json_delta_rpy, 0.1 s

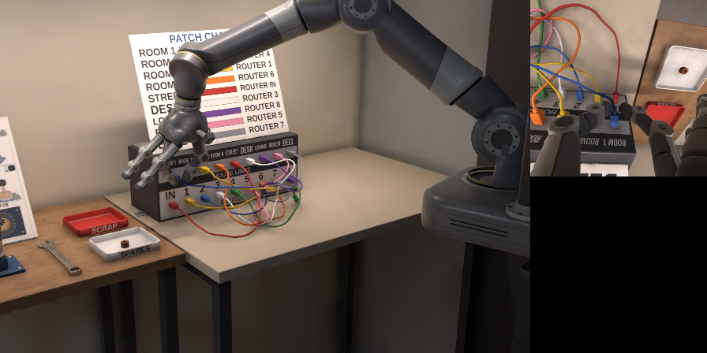R 723 289 128, 21 -1 -98, 20 98 4, 11, tips 0 -23 176, 30 124 157, 0 11 178, -30 124 157. Base. Camera -402 1374 604, 59 -75 -29, -78 -62 0

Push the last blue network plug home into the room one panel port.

{"arm": {"grip": 0.04, "middle": {"middle_x": 0.0, "middle_y": -2.5, "middle_z": 0.1}}}
